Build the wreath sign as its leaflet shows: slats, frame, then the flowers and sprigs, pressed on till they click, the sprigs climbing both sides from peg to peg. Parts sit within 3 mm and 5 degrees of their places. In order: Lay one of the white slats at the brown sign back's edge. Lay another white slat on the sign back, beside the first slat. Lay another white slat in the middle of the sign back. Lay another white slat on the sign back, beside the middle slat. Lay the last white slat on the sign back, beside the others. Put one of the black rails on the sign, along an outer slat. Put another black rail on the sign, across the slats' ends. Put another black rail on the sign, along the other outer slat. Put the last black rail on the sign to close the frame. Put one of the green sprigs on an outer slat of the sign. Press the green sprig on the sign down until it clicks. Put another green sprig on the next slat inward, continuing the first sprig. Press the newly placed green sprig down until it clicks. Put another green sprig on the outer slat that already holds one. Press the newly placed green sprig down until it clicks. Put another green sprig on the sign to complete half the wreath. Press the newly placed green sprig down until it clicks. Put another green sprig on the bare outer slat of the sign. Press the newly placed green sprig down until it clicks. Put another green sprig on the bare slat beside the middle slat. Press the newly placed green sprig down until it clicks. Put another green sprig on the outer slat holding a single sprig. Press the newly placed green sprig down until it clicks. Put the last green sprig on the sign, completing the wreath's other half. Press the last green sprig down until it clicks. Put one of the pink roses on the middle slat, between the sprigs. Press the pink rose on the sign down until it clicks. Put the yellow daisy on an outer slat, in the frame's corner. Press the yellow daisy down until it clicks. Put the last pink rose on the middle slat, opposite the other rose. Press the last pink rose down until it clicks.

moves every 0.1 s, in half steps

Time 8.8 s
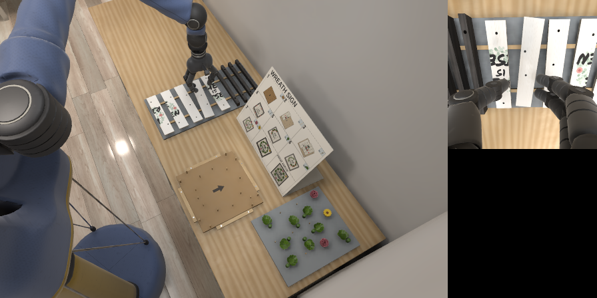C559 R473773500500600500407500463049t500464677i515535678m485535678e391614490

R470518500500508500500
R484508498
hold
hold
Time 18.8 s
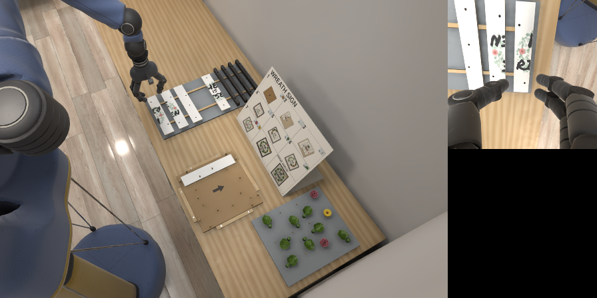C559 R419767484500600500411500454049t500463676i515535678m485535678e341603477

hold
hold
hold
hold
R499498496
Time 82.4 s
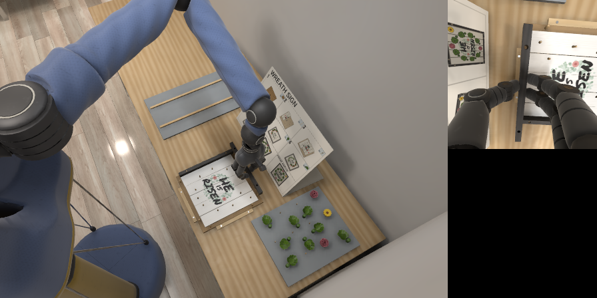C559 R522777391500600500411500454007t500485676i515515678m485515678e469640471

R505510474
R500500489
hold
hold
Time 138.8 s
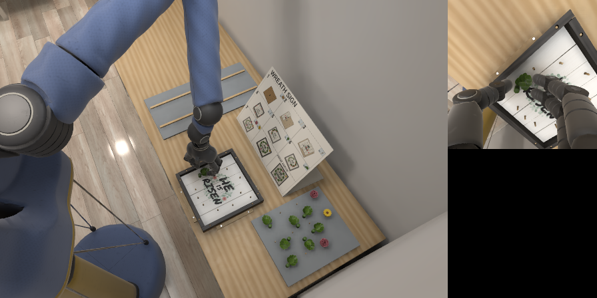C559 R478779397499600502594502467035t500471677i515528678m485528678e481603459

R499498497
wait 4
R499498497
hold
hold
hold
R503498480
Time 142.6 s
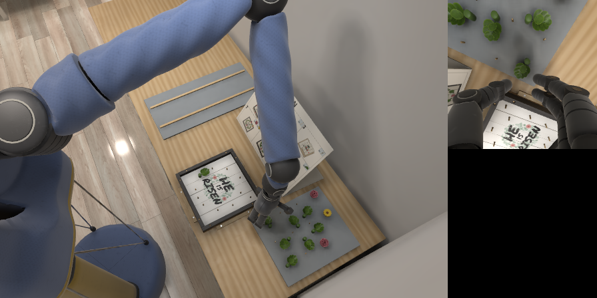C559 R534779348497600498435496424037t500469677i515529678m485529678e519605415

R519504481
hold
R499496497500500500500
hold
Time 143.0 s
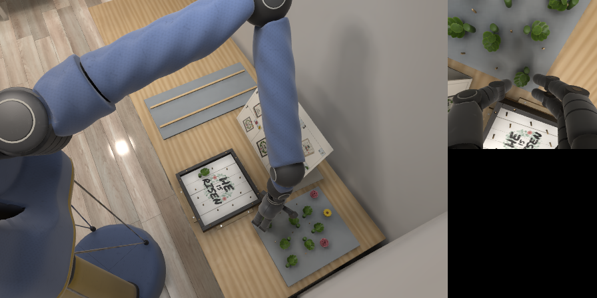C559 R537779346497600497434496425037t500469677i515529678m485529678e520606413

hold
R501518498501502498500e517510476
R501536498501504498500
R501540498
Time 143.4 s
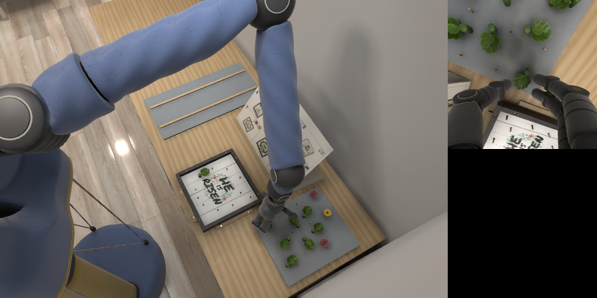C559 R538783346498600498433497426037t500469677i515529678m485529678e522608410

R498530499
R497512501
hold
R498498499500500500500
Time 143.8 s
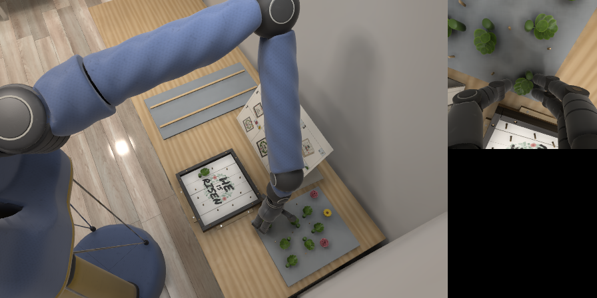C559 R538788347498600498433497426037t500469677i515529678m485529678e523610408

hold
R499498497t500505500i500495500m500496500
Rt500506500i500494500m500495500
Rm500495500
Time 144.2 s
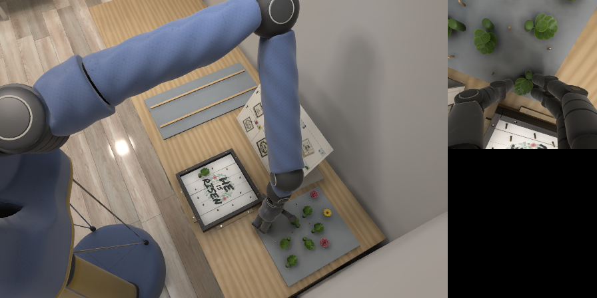C559 R538788347498600498433497426031t500473677i515525678m485526678e523610408

Rt500506500i500494500m500495500
Rt500502499i500498499m500499499
Rt500505498i500497499m500497499
Rt500506497i500496498m500496498
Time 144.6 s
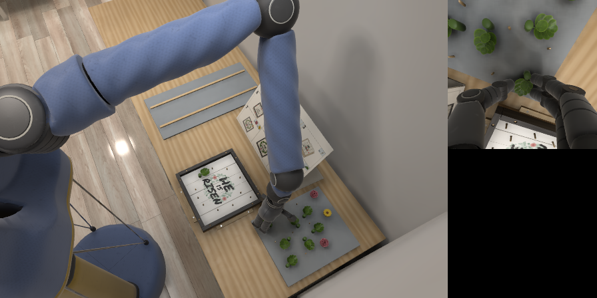C559 R538788347498600498433497426027t500475677i515523678m485525678e523610408

Rt500506498
Rm500495499
Ri500496499
hold
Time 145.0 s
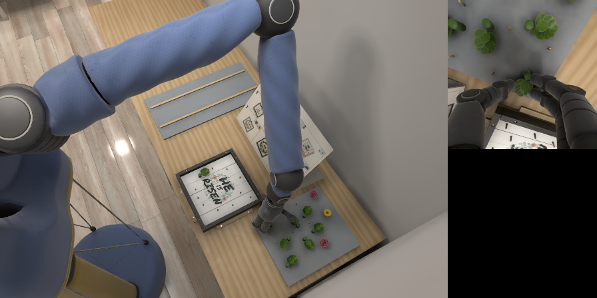C559 R538788347498600498433497426026t500476676i515523678m485525678e523610408

Ri500495499
R497494497
R497492497
R498486499
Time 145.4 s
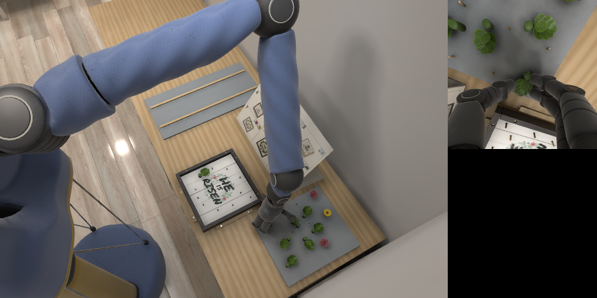C559 R538787346498600498433497426026t500475676i515523678m485525678e523610408

R498480499
R496462501
R485450505500504500500
R451458525500514500500
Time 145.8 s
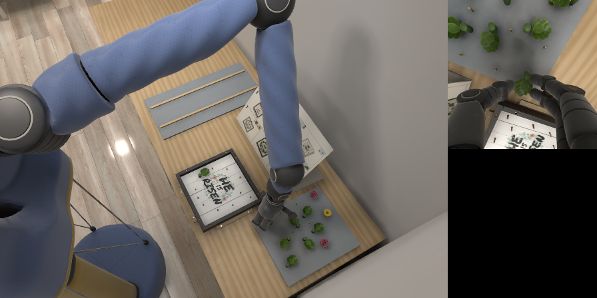C559 R537780347498600498432497426026t500475676i515523678m485525678e520606413

R416478545500524500500
R395490556500530500500
R389496560502534501500
R388498560502534501500
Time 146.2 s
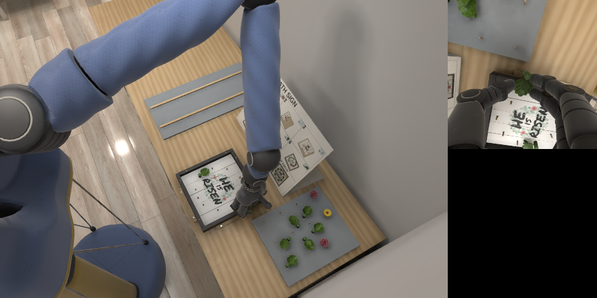C559 R517778358498600498419497442026t500475676i515522678m485525678e515599419

R388498560502534501500e484480516
R387498562500534500500e484482516
R386498564499534502500
R389496560501532503500
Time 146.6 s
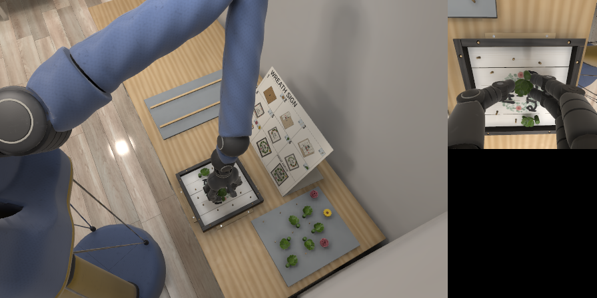C559 R494778372498600499407498464026t500475676i515522678m485525678e511595423

R397498557501530503500
R411498547499526502500
R427500538499522502500
R451508525502514501500
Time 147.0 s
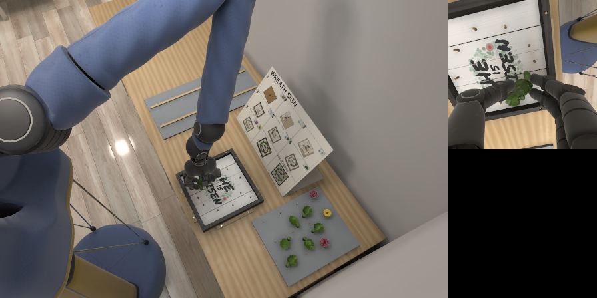C559 R475778382497600500402497483026t500475676i515522678m485525678e508596429

R472516513502508501500e510520495
R488512504e509514493
hold
hold
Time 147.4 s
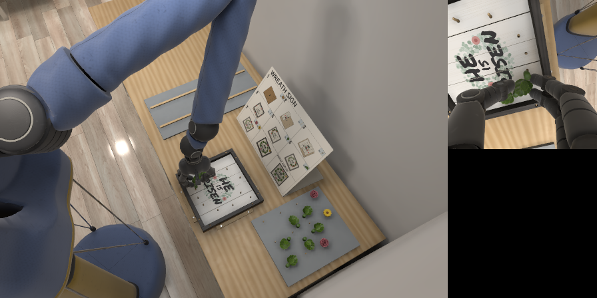C559 R471780385497600501401497486026t500475676i515522678m485525678e509598428

hold
R500500494505516510500
R501504490509528518500
R501506490508522513500
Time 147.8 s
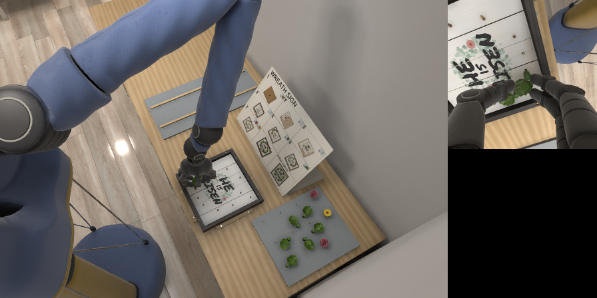C559 R471781384491600504400491496026t500475676i515522678m485525678e513599423

R500506494
R498502499
hold
hold
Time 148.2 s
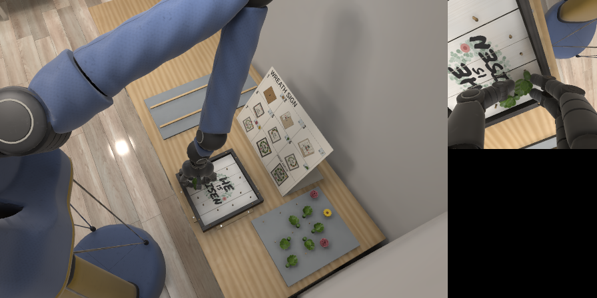C559 R471782384489599506401489500026t500475676i515522678m485525678e515600420

hold
R499500496
R499504497
R499504497
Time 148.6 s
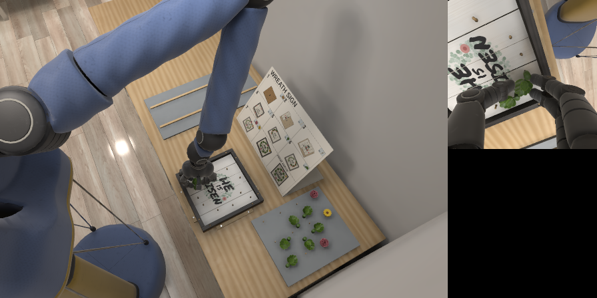C559 R471782384489599506401489500026t500475676i515522678m485525678e515600420

R499504497
R498502499
R498502499
hold
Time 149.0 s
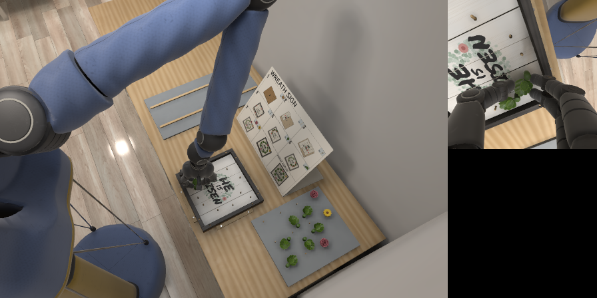C559 R472784384489599506401489500026t500475676i515522678m485525678e516601419

hold
hold
R499498497
hold
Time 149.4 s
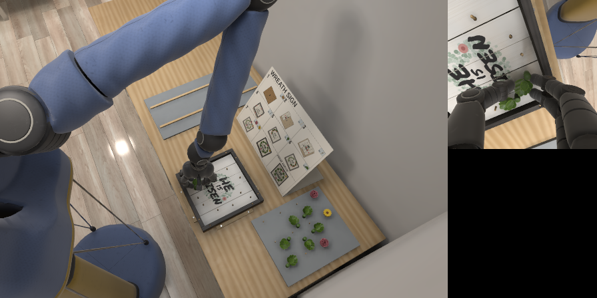C559 R472784384489599506401489500026t500475676i515522678m485525678e516601419

R497500497m500494498
hold
R499502497
R499502497
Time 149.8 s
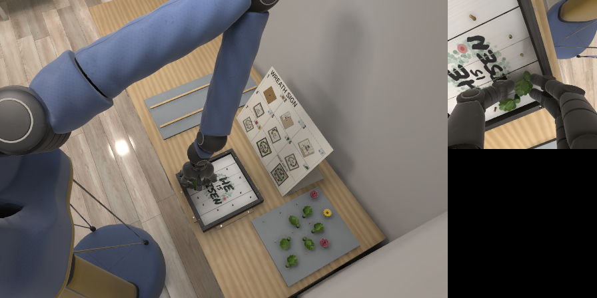C559 R472784384489599506401489500026t500475676i515522678m485524678e516602419

hold
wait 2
Rt500503499i500498499m500497499
Rt500501500i500499500m500499500
Rt500498500i500502500m500502500
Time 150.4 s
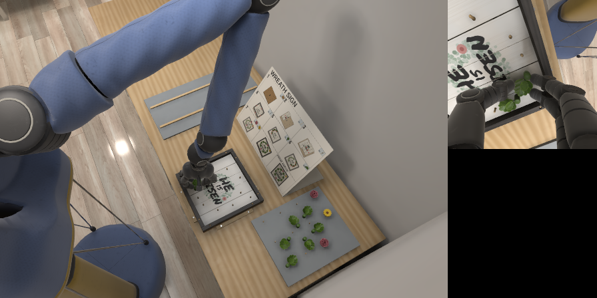C559 R471785384489599506401489500027t500475677i515523678m485525678e516602419

Rt500497500i500503500m500503500
Rt500497500i500504500m500503500
hold
Ri500503500
Rt500499500
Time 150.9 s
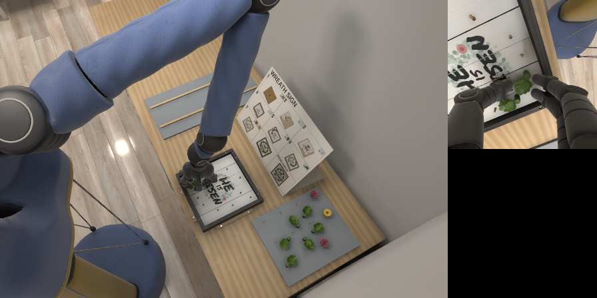C559 R471785383489599506401489500033t500471677i515527678m485528678e516602419

R499492497
R499482497
R498474499
R498472499
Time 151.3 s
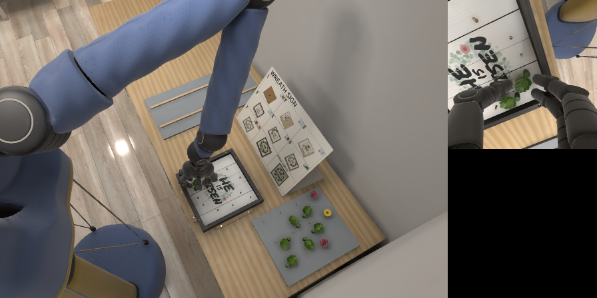C559 R472782383489599506401489500035t500471677i515528678m485528678e515600420

R499478497
R499488497
hold
hold
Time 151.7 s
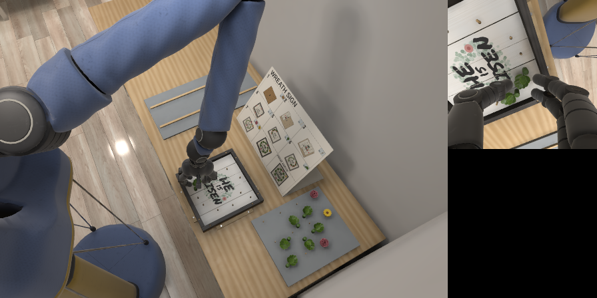C559 R472779383489599506401489500035t500471677i515528678m485528678e513597421

R484498492498500495500
R467498484495500490500
R456496480494500487500e501524509
R459498479494500487500
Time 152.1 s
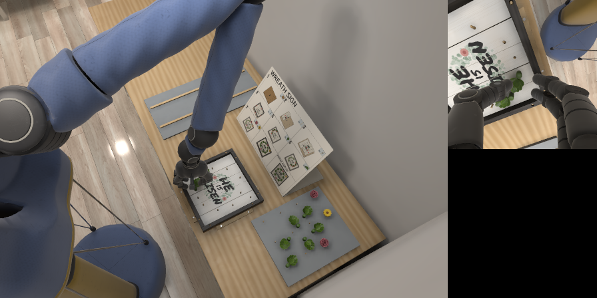C559 R467779381495600503400495500035t500471677i515528678m485528678e513600423

R468504482495500490500
R479510488496500494500
R489512494
R495512496
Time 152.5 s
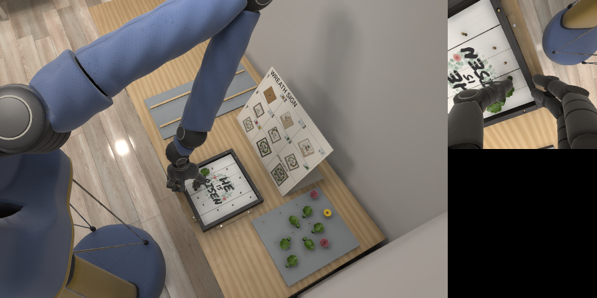C559 R462781379500600500400500500035t500471676i515528678m485528678e514606424

R497512497
R497514497
R499514497499502502500
hold
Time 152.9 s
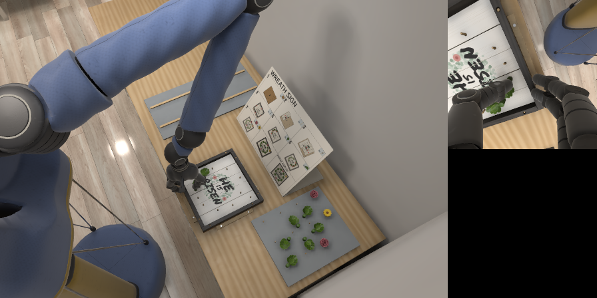C559 R462782379502600500400502500035t500471676i515528678m485528678e514607425

hold
R497512497t500499502
R499508496t500498502i500501500m500501500
R504488495t500497502
R519470490500502506500t500497502
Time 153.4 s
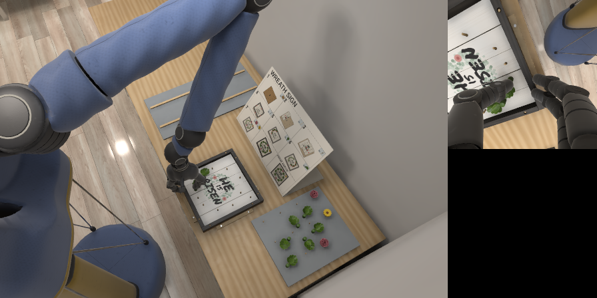C559 R463781379502600500400502500036t500470677i515529678m485529678e513606425

R557470478501508504500
R595484466501514503500t500500499
R621496458502516501500e511470470
R628498456502516501500t500501499e512478472
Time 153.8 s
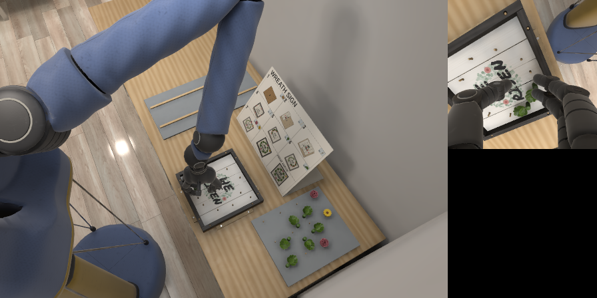C559 R480778373499600500400499508037t500469677i515529678m485529678e513597421

R628498456500516500500e511488476
R625496458500516500500
R626496456500516500500
R626498456502516501500
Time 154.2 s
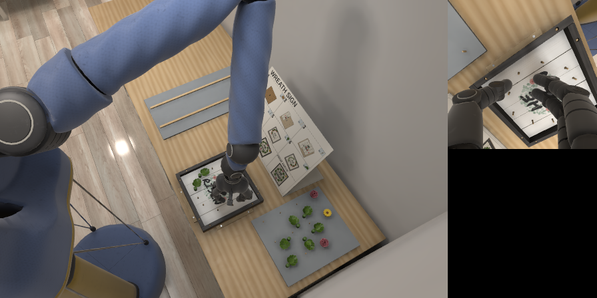C559 R507777364498600501402498520037t500470676i515529678m485529678e515595417

R626498456502516501500
R626498456500516500500
R626498456501516498500
R624498457501516498500
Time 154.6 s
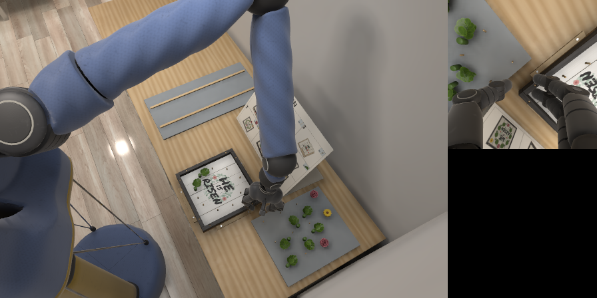C559 R534777355497600501405496532037t500470676i515529678m485529678e520599411

R625498458500516500500
R626498456500516500500
R624498455501516498500
R621498458501516498500
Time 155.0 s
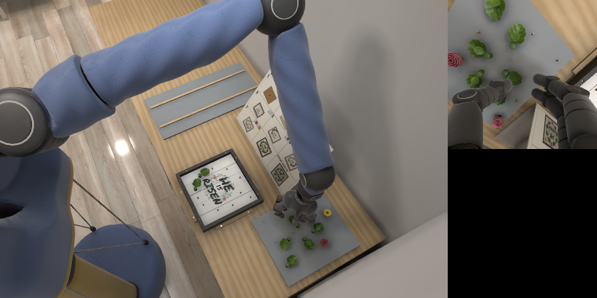C559 R561778346496600502410496543037t500470676i515529678m485529678e525605401

R607500462501512498500
R590502466501508498500
R568504475501506498500
R549506481
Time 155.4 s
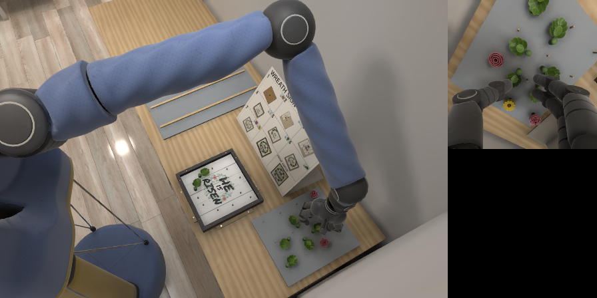C559 R581779340495600502413495549037t500470676i515529678m485529678e530611391

R525504490501500498500
R508500496
hold
hold
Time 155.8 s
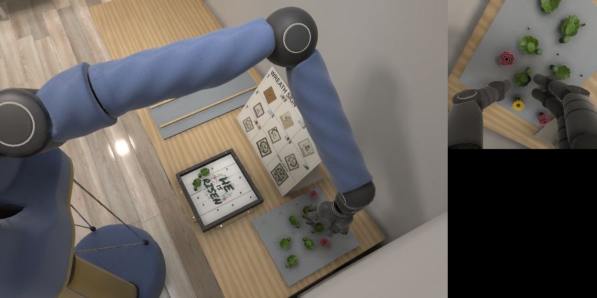C559 R585779338496600502413495549037t500470676i515529678m485529678e531613389

hold
R496516499501514498500
R494534498499526497500
R495538496498520499500
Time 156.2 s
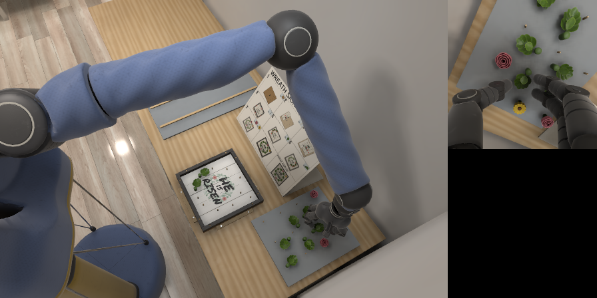C559 R585783338497600502418496557037t500470676i515529678m485529678e531614387

R498528499
R498514499
hold
hold
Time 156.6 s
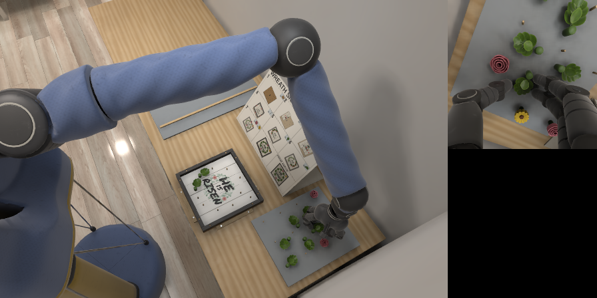C559 R585788338497600502420496559037t500470676i515529678m485529678e532616385

hold
Rt500504500i500495500m500496500
R498498499t500505500i500494500m500495500
Rm500495500
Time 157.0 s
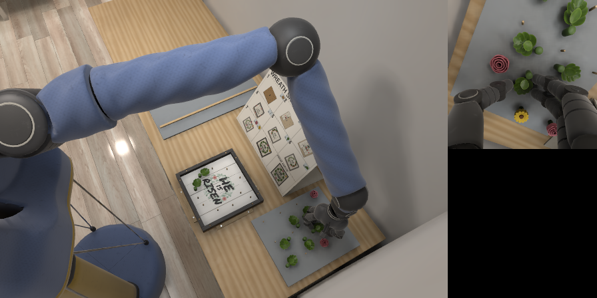C559 R585787338497600502420497559031t500472676i515526678m485526678e532616385

Rt500505500i500494500m500495500
Rt500501500i500499500m500499500
Rt500503499i500497499m500498499
Rt500506498i500495498m500496498
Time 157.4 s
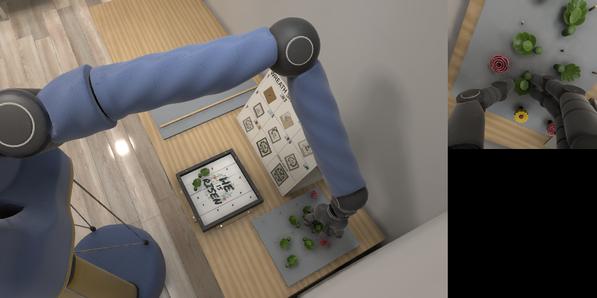C559 R584787338497600502420497559028t500474677i515524679m485525678e532616385

hold
Rt500506498m500495499
Rt500506498
hold
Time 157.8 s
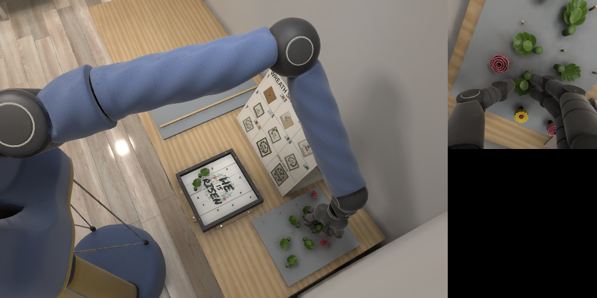C559 R585787338497600502420496559026t500475676i515523678m485524678e532616385

hold
R499494497
R499492497
R498486499
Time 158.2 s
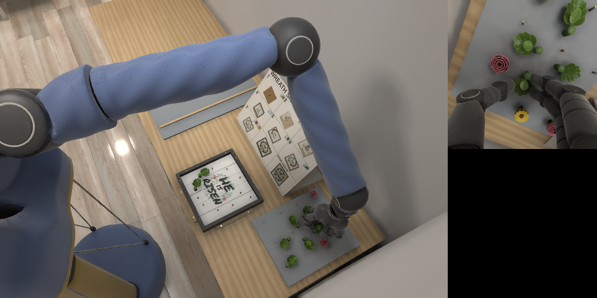C559 R585787338497600502420496559026t500475676i515523678m485524678e532616385

R496478499
R493462502
R482450509
R447458534501502498500
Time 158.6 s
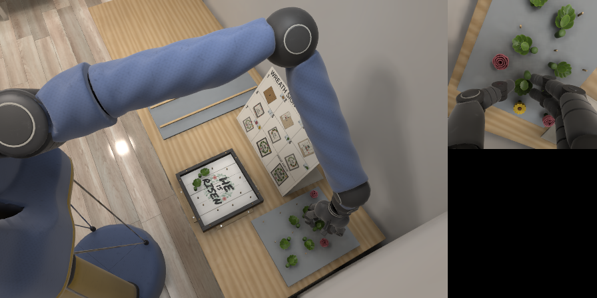C559 R583780339497600502420497559026t500475676i515523678m485524678e530612390

R412476558499504497500
R389492573497506497500
R384496576498508499500
R384498576498512499500
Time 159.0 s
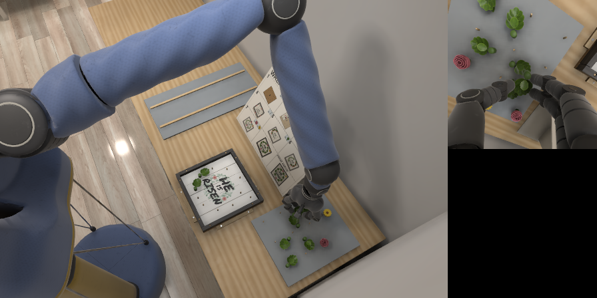C559 R563777353500600501422499563026t500475676i515523678m485524678e524601403

R387498574500516500500
R385498574499520502500e477466528
R385498574501524503500
R384496576501526503500
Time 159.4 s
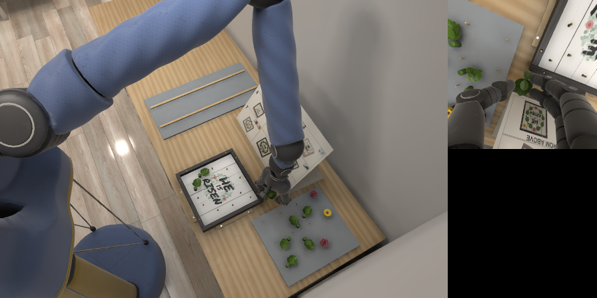C559 R539778369501600501432500573026t500475676i515523678m485524678e517592411

R384498576501526503500
R384498576501528503500
R385498574502528501500
R387496572502526501500
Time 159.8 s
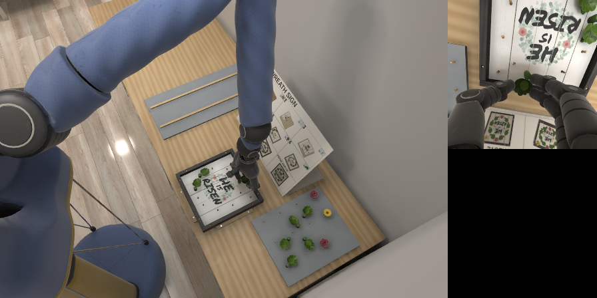C559 R515778385501600502448498585026t500475676i515523678m485524678e512586416

R393496568501526503500e490492511
R406496560501522503500
R424500547501518503500
R448508533501512503500
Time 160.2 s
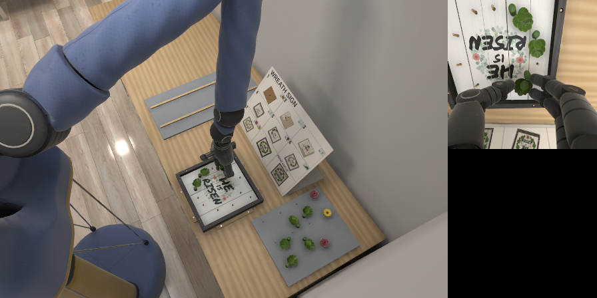C559 R495778398500600503462497593026t500475676i515523678m485524678e510584420

R471516517501508503500
R485512505
hold
hold
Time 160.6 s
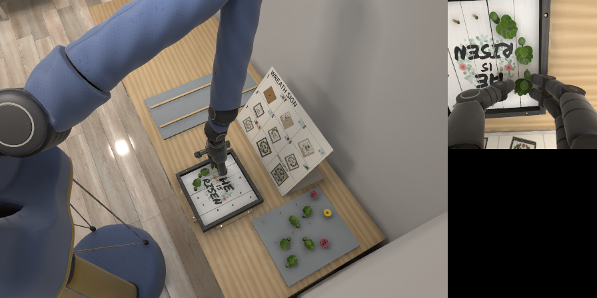C559 R491780401499600503466497594026t500475676i515523678m485524678e511587420

hold
R497500497504514495500
R495504496507526492500
R495506496506520494500
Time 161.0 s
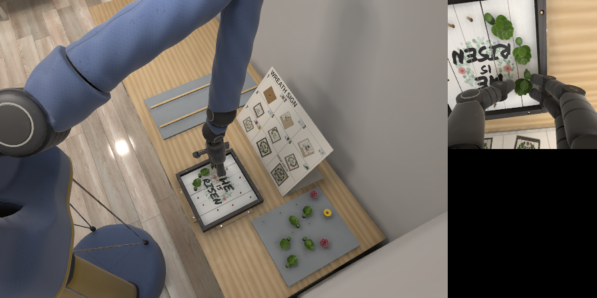C559 R491781401503600505474495597026t500475676i515523678m485524678e512588419

R497506497503508497500
R499506497
R498504499
R498504499
